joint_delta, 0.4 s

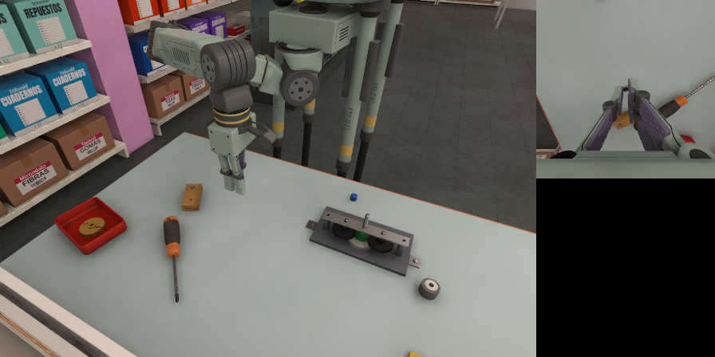R joints 47 109 -73 114 -66 97 -27, 626 98 104, 0 -1 -100, 99 14 0, 7. Torso joints 598. Base. Camera 1002 440 520, -64 -45 -63, -57 82 0

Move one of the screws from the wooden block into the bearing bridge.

R352528488476520485624493 B500500500
